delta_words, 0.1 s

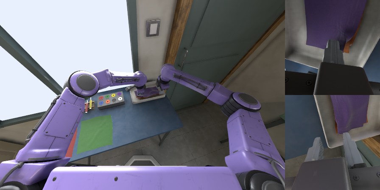R 132 545 475, -5 98 20, -26 -21 94, 40. L -28 610 491, -5 98 20, 26 21 -94, 0. Base. Head 0 52. Camera 651, 0 79 62, 100 0 0

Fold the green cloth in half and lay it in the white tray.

R right 0 L right 3 down 7 near 10 tipaway 0 open 1 B500500500 E499501
